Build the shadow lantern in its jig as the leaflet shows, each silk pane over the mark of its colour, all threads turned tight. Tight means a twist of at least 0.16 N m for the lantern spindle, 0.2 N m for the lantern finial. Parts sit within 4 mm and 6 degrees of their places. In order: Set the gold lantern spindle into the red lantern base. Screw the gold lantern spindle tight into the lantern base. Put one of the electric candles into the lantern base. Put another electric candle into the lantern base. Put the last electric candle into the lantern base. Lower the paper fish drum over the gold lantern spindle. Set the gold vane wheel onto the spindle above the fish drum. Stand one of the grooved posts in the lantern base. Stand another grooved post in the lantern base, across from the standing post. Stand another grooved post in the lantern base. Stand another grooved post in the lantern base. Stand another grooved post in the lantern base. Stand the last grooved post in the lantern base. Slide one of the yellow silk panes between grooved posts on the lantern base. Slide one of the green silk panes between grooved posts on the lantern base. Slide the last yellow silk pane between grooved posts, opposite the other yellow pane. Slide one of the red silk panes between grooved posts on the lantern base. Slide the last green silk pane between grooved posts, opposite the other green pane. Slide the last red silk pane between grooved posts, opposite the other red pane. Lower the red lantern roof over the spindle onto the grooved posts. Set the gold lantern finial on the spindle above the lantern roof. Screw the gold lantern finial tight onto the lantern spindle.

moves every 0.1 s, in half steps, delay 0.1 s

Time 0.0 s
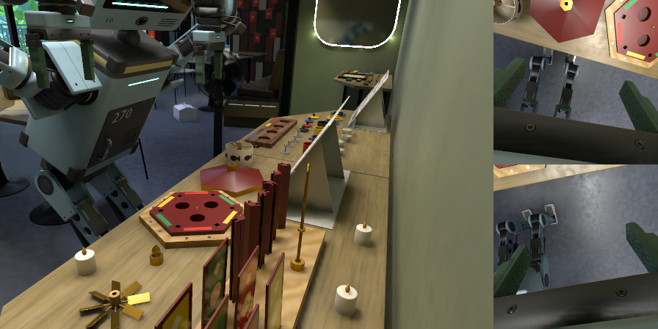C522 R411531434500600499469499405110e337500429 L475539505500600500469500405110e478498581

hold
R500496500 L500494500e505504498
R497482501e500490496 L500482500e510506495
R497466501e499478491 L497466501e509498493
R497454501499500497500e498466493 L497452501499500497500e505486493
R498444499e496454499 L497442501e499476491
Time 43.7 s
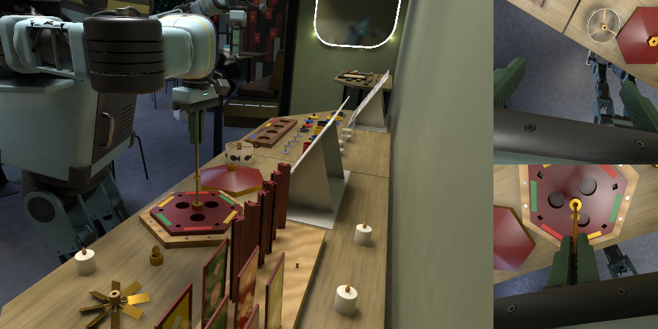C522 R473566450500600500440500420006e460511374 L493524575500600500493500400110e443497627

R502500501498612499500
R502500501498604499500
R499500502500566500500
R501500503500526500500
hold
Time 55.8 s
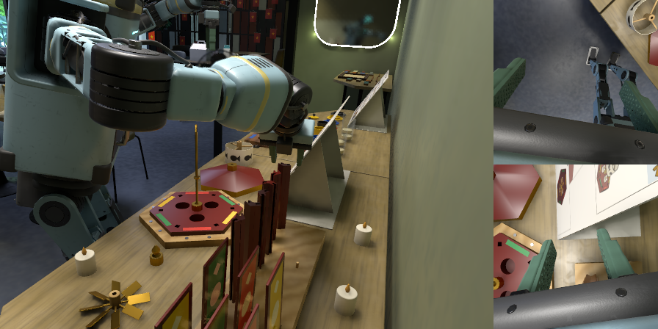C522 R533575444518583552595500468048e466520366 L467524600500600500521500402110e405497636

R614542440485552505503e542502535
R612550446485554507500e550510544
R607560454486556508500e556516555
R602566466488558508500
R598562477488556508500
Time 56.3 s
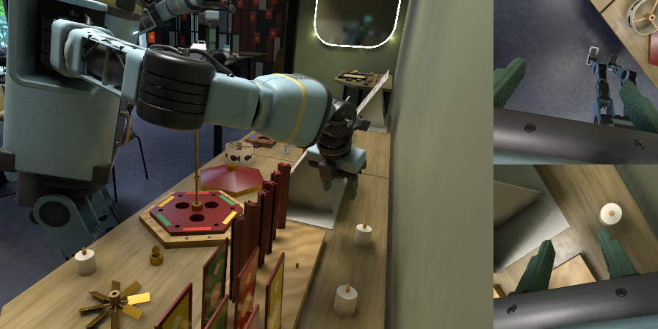C522 R563589431532590529567501426051e479524379 L467524600500600500521500402110e405497636

R571554486491544507500
R546538492494530504500
R521520495
R507508498500504500500
hold
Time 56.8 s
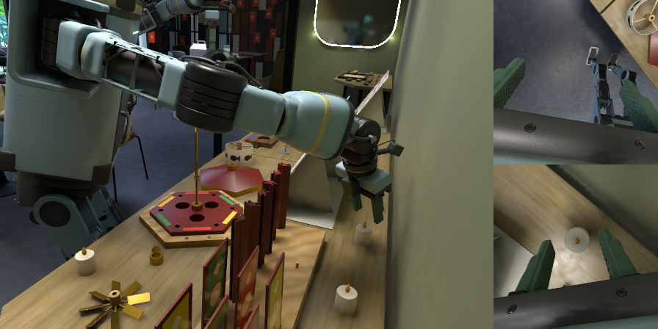C522 R574598429533593518548500412051e487528391 L467524600500600500521500402110e405497636

hold
R499514504
R496528505
R494542504
R497546501
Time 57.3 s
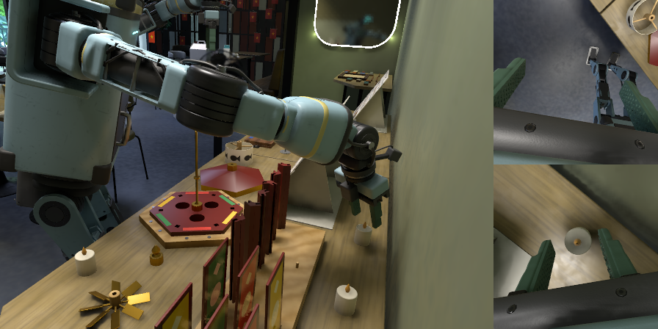C522 R574602430533593518547500412051e487529392 L467524600500600500521500402110e405497636

R500540500
R500530500
R500516500
hold
hold
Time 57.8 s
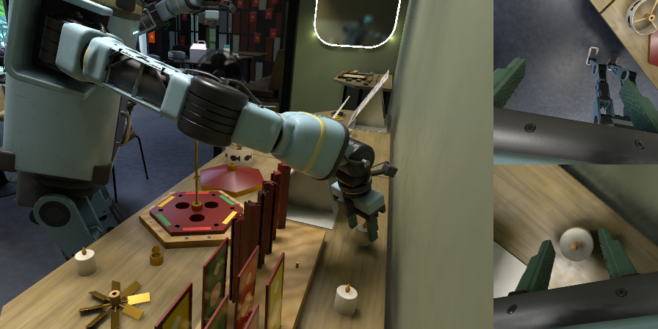C522 R573610430533593518547500412051e487534395 L467524600500600500521500402110e405497636

R500500500500500500460
R500500500500500500460
R500500500500500500460
R500500500500500500490
R500500500500500500490
R500500500500500500490
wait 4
R498484499e502484494
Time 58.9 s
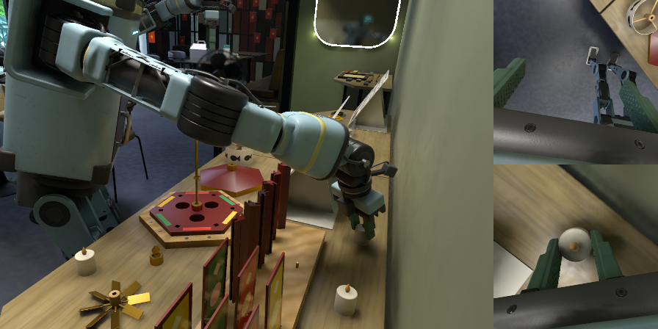C522 R573610430533593518547500412034e487534395 L467524600500600500521500402110e405497636

R492468499499498502500
R473452498499490504500
R449446498498480506500
R430430498496474505500
R418422503496468505500
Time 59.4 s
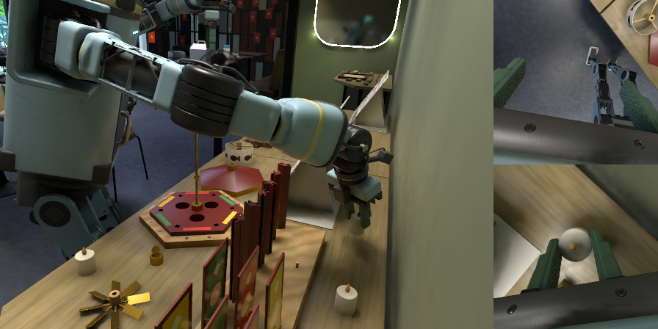C522 R566599429529594520556500417034e482525384 L467524600500600500521500402110e405497636

R411422516498462506500
R407430532498460506500
R403444549499458504500e473472469
R402458562501456503500e477478476
R401470570502456501500e485488484
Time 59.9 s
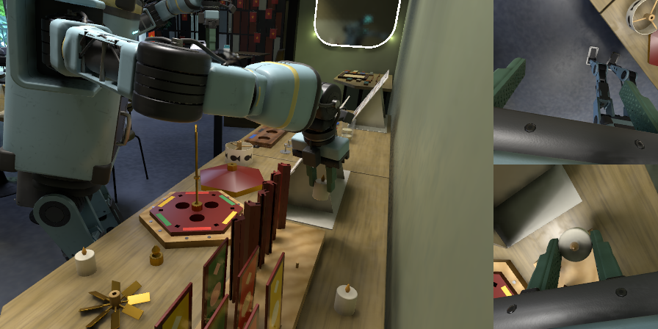C522 R541581437519595526581499442034e473518372 L467524600500600500521500402110e405497636

R402478574504456500500e492494493
R403488581504460501500
R410488586504464500500
R415500586506468500500
R423502580506472500500
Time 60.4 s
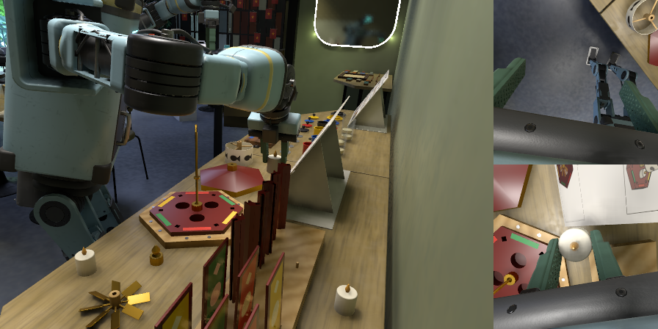C522 R518577455510594532596500472034e473517372 L467524600500600500521500402110e405497636

R443502562504478500500
R463500542504486500500
R482500521502494501500
hold
hold
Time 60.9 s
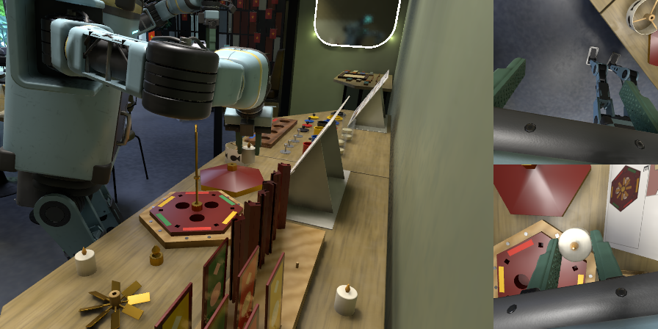C522 R505577470504593537599500489034e478519377 L467524600500600500521500402110e405497636

R501500498
hold
hold
B499498499
B498493495
B496486489
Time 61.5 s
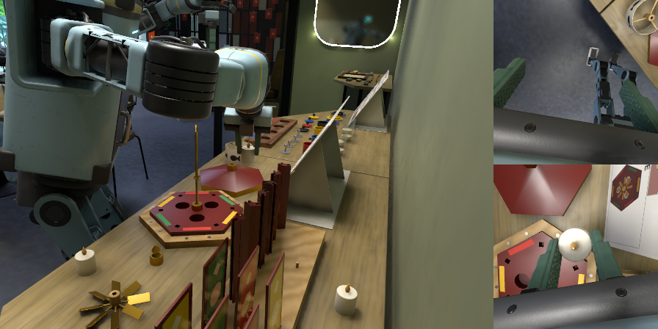C522 R504577468504593537599500488034e477519375 L467524599500600500520500402110e405497635

B493479484
B491473480
B489469477
B489467475
B489468476
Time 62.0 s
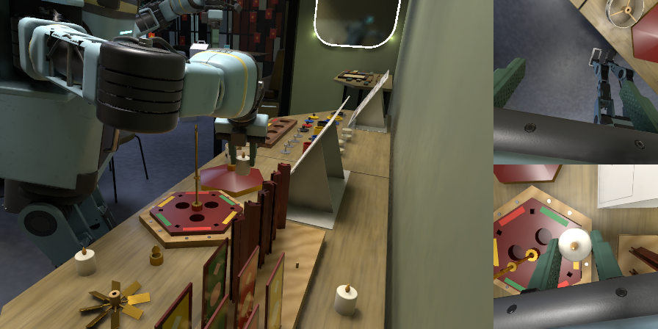C522 R500577444507593537598500480034e466519354 L473524578500600500513500401110e414497619

B490470477
B491474480
B493480485
B496487490
B498494495
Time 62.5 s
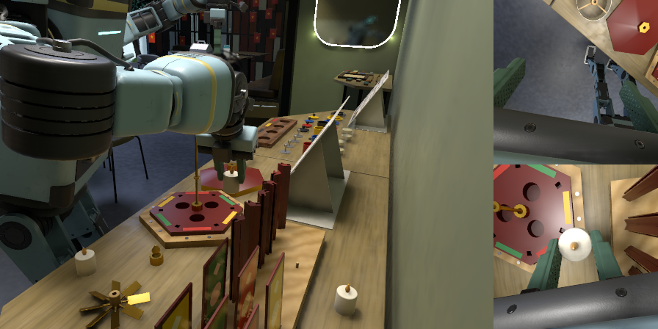C522 R495577424510593536597500474034e454519337 L477523559500600500506500400110e421497604

hold
hold
hold
hold
hold
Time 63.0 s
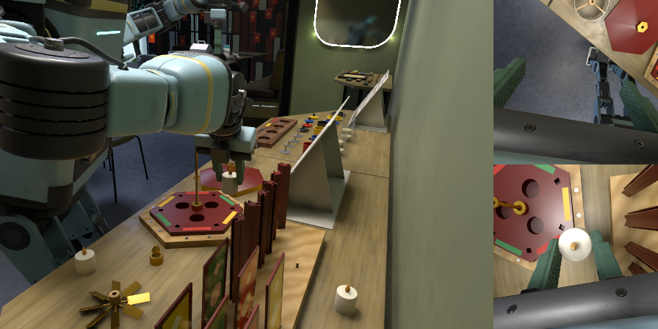C522 R495577424510593536596500474034e454519337 L477524559500600500506500400110e421497604

hold
hold
R488514510500496500500
R471532521500492500500
R453552536500488500500
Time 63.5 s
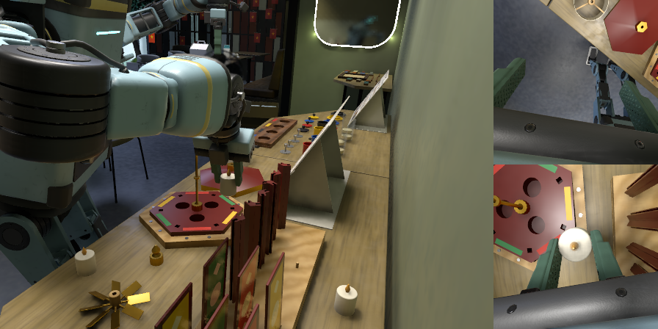C522 R493579425509593536597500476034e454520337 L477524559500600500506500400110e421497604

R440564546500484500500
R434570550502484501500
R438568547503484499500
R453554536501488498500
R471536521500494500500
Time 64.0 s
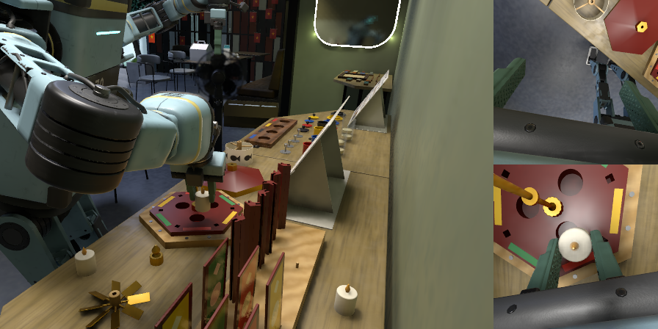C522 R477598438504593537599500490034e459532344 L477524559500600500506500400110e421497604

R486520510
R495508502500498500500e503498503
R500500500
hold
hold
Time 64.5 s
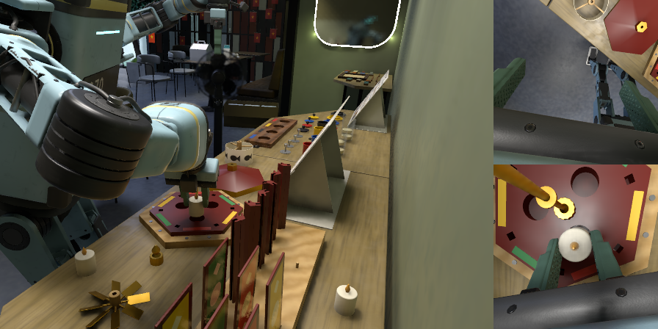C522 R475600439503593537600500491034e460532345 L477524559500600500506500400110e421497604

hold
R502502501
R501506503
R501510503
R502508501
R500508500
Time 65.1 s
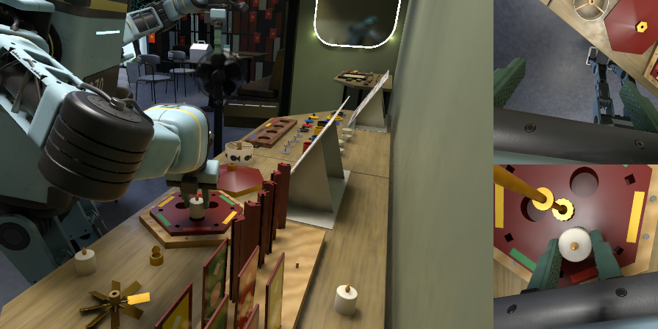C522 R475602439503593537600500491034e460533345 L477524559500600500506500400110e421497604

R500510500
R500512500
R500510500
R500510500
R500512500
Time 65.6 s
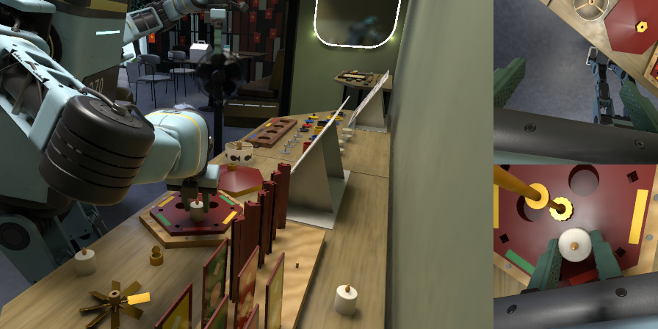C522 R475605439503593537600500491034e460535346 L477524559500600500506500400110e421497604

R500512500
R500510500
R498512499
R498512499
R500510500
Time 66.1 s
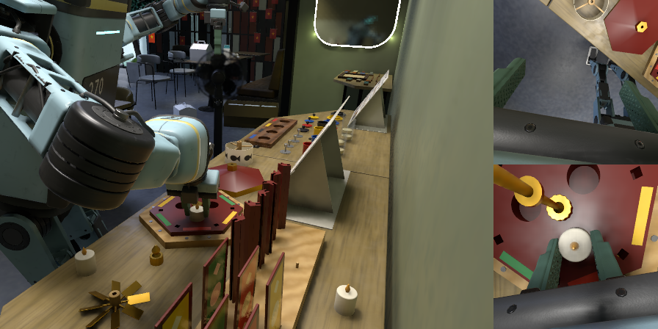C522 R475608439503593537600500491034e460536346 L477524559500600500506500400110e421497604

hold
R500502500
R500502500
hold
R500502500500500500514
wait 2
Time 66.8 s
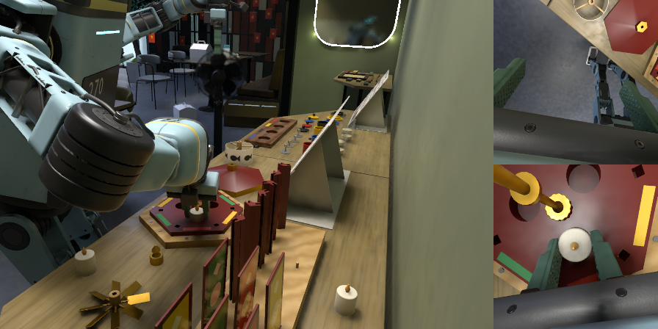C522 R475609439504593537600500491047e459537346 L477524559500600500506500400110e421497604

hold
hold
hold
R500476500
R503454499499502502500
R511450493497512501500
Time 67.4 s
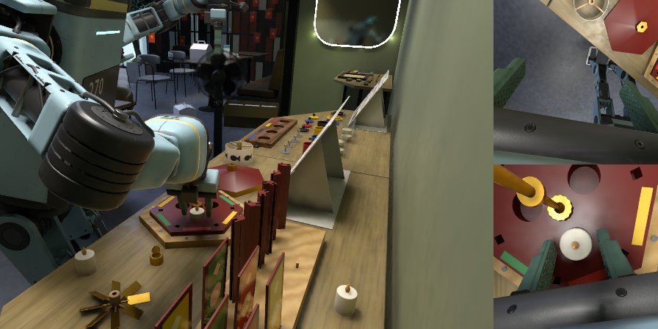C522 R475604439503593537600500491048e460535346 L477524559500600500506500400110e421497604

R520454486493528502500
R536446471488552504500e506468496
R554436458483576506500e511460498
R562430448481588510500
R565426445482594513500
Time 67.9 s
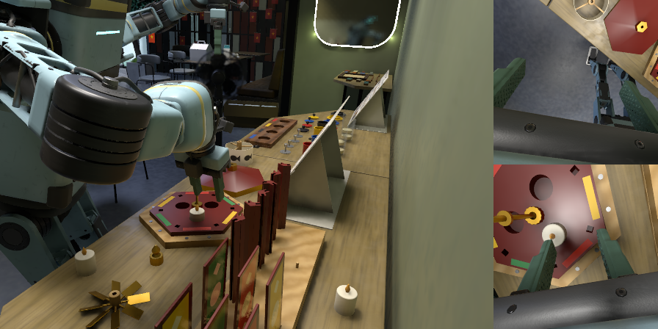C522 R486588431515597521581501441048e461526345 L477524559500600500506500400110e421497604

R565426441484596515500
R561428440487596519500e512458507
R560436437490594520500e507460503
R561442433495596519503e504468501
R562456431499596521500e501480498
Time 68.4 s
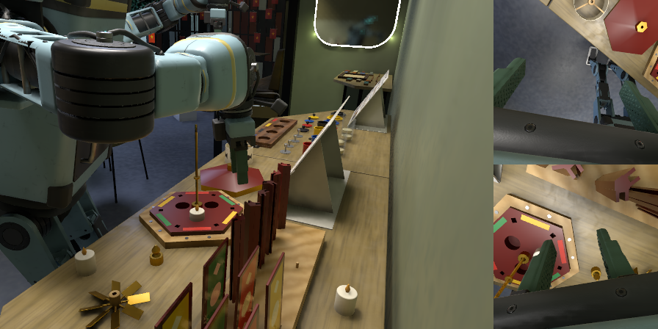C522 R503570414506600501505500400051e464516346 L477524559500600500506500400110e421497604

R563468434503598520500e500488500
R564484438506596519500e500496500
R565498441509594516500e500502500
R566522443511594515500e500514500
R566538448515596512500e498522499
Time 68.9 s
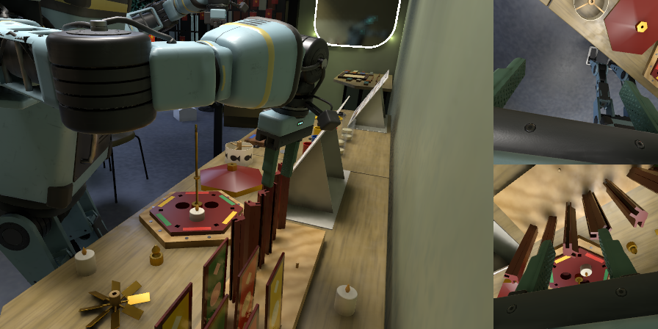C522 R520567398491599511424500435051e464516346 L477524559500600500506500400110e421497604

R565558452516596508500e495530496
R567570452518596504500e491536495
R567578452519594501500e489540494
R567578452520594497500e486538493
R564580454520594492500e482538491
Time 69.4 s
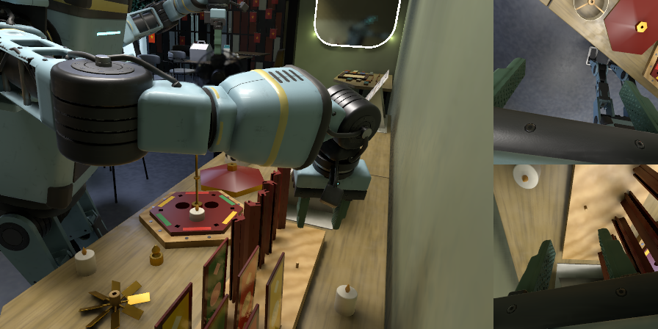C522 R536583386502595531400499509051e463523345 L477524559500600500506500400110e421497604

R561572457517586489500
R547558464512568490500
R533542476507546492500
R517522489504522495500
R505508498
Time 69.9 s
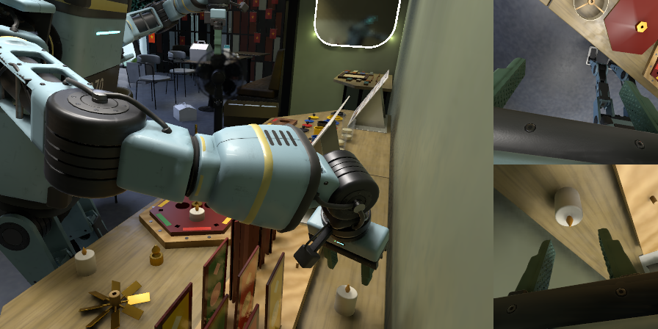C522 R549598376528590533425499566051e460532344 L477524559500600500506500400110e421497604

hold
hold
R500500500498500499500
hold
R498508499
